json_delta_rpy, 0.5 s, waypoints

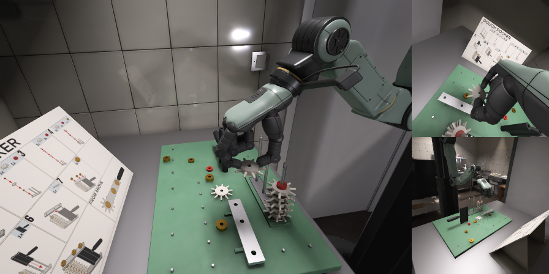R 554 160 184, 0 11 -99, 100 9 1, 17, tips 23 31 129, 23 79 131, 8 54 76, -13 51 68. Base. Camera 631 481 422, 2 -89 -46, -100 0 -4

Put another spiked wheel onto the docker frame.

{"arm": {"position": {"x": -55.6, "y": -21.8, "z": 30.4}, "rotation": {"roll": -0.2, "pitch": 0.7, "yaw": 0.1}, "grip": 0.01, "thumb": {"thumb_x": 0.0, "thumb_y": 4.0, "thumb_z": -2.4}, "index": {"index_x": 1.0, "index_y": -6.7, "index_z": -2.7}, "middle": {"middle_x": 0.0, "middle_y": -0.8, "middle_z": 0.7}, "ring": {"ring_x": 0.1, "ring_y": -0.8, "ring_z": 0.5}}, "base": {"forward": 0.1, "left": 0.0, "turn_left": 0.0}}
